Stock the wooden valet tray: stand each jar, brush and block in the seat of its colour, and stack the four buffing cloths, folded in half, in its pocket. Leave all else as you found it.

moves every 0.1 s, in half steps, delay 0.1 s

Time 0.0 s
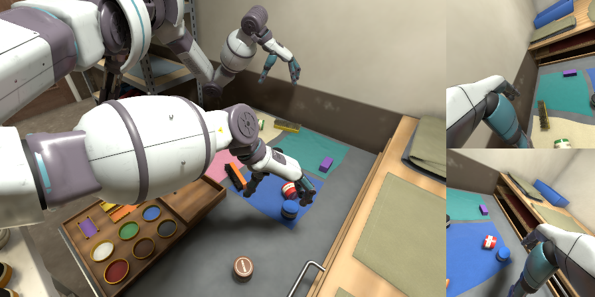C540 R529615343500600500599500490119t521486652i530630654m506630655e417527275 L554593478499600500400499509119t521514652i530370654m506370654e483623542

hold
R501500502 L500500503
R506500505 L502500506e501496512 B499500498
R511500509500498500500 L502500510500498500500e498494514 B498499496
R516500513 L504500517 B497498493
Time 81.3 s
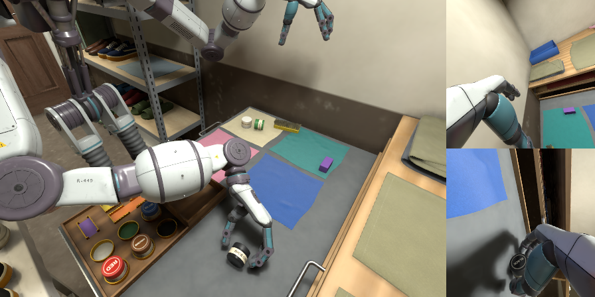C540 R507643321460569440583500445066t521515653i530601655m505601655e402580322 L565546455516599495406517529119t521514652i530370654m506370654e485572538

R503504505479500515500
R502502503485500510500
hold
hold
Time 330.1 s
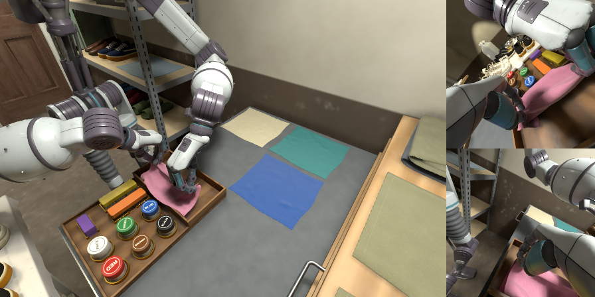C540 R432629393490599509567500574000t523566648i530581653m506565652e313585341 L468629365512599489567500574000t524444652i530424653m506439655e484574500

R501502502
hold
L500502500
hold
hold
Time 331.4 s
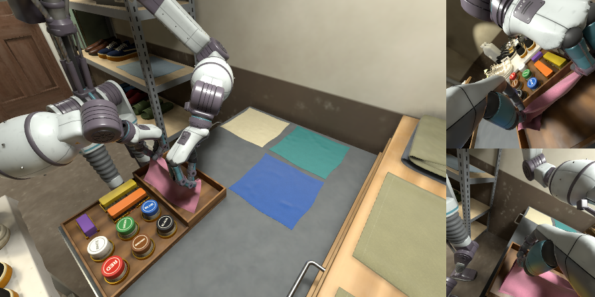C540 R432622394489599510567500574000t523566648i530581653m506565652e315586340 L468622366514598487567500574000t524444652i530424653m506439655e485573501

R507456510504500502500e523508498 L504456509495500496500
R513460515504500502500e531514505 L508460514
R518464522503500505500 L513462518498500497500
R520464525502500503500 L518462522498500497500
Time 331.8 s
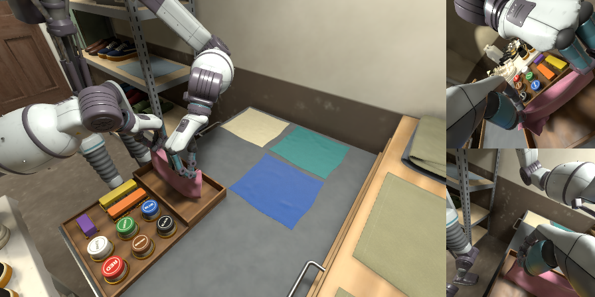C540 R434614396487598512567499574000t523566648i530581653m506565652e320587339 L469614368516597485567501574000t524444652i530424653m506439655e487571504

R521470530502500503500 L518468526
R522476531502500503500 L518474529499500498500
R525480532 L522478531498500497500
R525494532501500502500 L523494530
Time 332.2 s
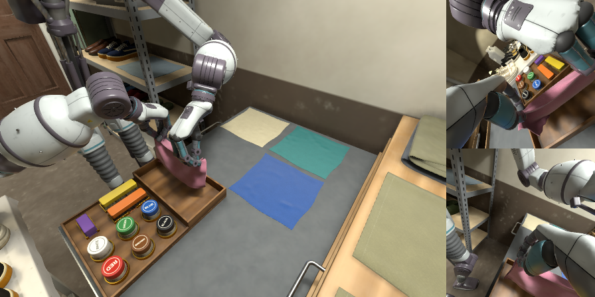C540 R438608402485598513567500574000t523566648i530581653m506565652e329590341 L473608373519597483567500574000t524444652i530424653m506439655e490567509

R525512532 L523512530
R520528522 L518528522
R512536514e498508521 L514536512
R499540498e479502512 L500540497
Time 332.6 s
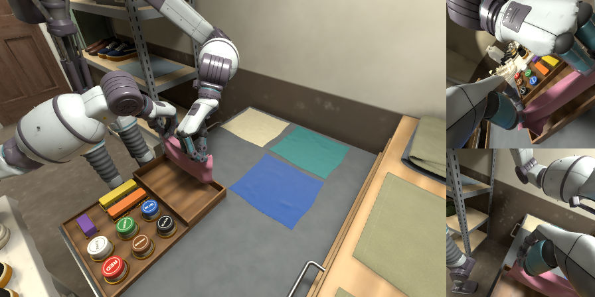C540 R443611408484598514567501574000t523566648i530581653m506565652e335593345 L477610379519597483567500574000t524444652i530424653m506439655e490565516

R486540488499500496500e465494502 L489540488501500502500
R478538479498500497500e458490493 L479540480502500503500
R478532476497500495500 L481532477504500502500
R477530474495500496500 L483530475505500504500
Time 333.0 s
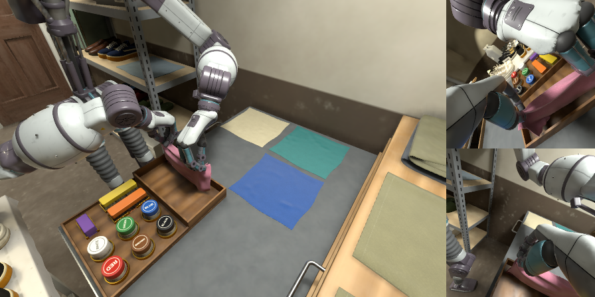C540 R440618405486598513567500574000t523566648i530581653m506565652e329593346 L475618376517597484567501574000t524444652i530424653m506439655e488568514

R476532476493500497500 L480532475503500505500
R476532476493500497500 L478532476503500505500
R476532476493498497500 L477530474503500505500
R476532476493498497500 L480530475506500505500
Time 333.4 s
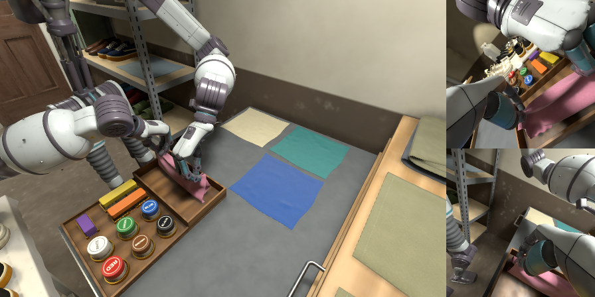C540 R436625400488599509567502574000t523566648i530581653m506565652e322590343 L471625372514598487567500574000t524444652i530424653m506439655e486572508

R476532476492500499500 L480532475506500505500
R478532476492500499500 L481532477507500507500
R477532477489500498500 L480534478506500508500
R478532479489500498500 L482534478507500510500
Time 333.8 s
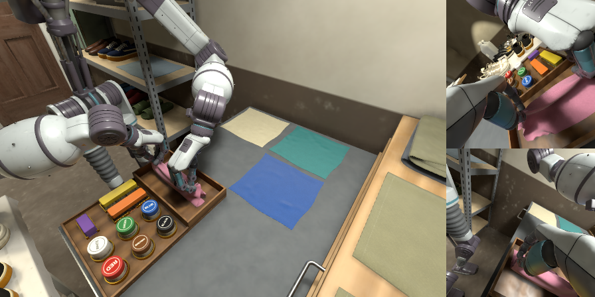C540 R431631395489599503567505574000t523566648i530581653m506565652e315586341 L467631367509599491567500574000t524444652i530424653m506439655e484575501

R479534480489500498500e471490503 L483536480509500509500
R483534483488498496500e476494507 L489532481509500509500
R486530488488498496500 L491528484509500509500
R488524494490500497500 L494524492507500507500
